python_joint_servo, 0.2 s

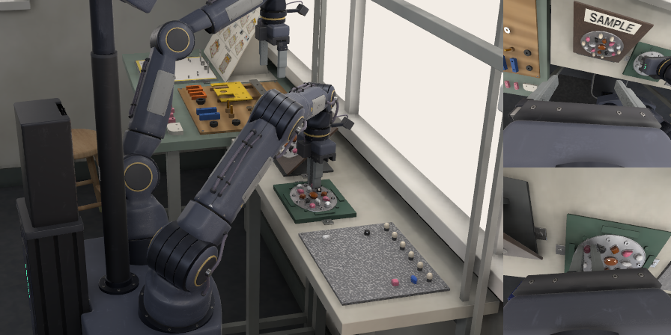R joints -34 56 9 59 -23 80 41, 508 110 25, 0 0 -100, 12 -99 0, 12. L joints -2 24 -3 42 -20 112 -9, 491 352 258, 0 0 -100, 0 -100 0, 110. Torso joints 378. Base. Camera -297 -1476 857, 34 85 -41, 93 -37 1
right.servo_j([-0.601, 0.977, 0.163, 1.026, -0.410, 1.397, 0.710])
right.gripper.move(0.012)
left.servo_j([-0.027, 0.412, -0.049, 0.735, -0.357, 1.958, -0.161])
left.gripper.move(0.110)
torso.move(0.378)
base.move(0.000, 0.000, 0.000)

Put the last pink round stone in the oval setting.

right.gripper.move(0.027)
